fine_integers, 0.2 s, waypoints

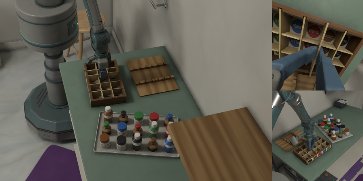R 455 -344 48, 2 3 -100, -47 88 2, 3. Base. Camera 952 -1713 1432, -16 68 -72, 96 26 4
45506,-34376,4792,-7499,30283,366,268,0,0,0

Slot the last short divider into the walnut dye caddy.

45506,-34376,3192,-7580,30563,242,0,75,58,-8
